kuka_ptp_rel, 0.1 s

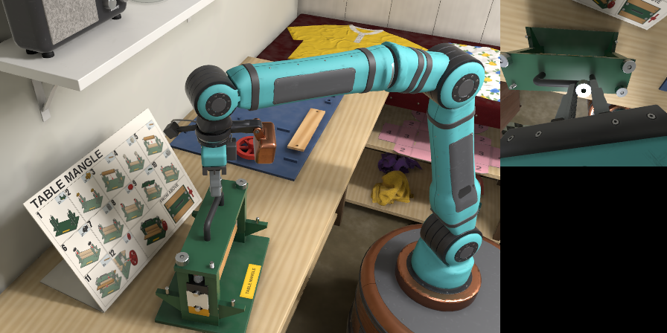R joints -39 13 75 0 91 -164, 626 463 258, 0 0 -100, 39 -92 0, 23. Base. Camera 299 1205 934, 25 -75 -61, -94 -33 1

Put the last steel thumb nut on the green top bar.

PTP_REL {A1 -1.51, A2 0.99, A3 -1.50, A4 0.34, A5 0.34, A6 -0.30}
GRIP(14.3)
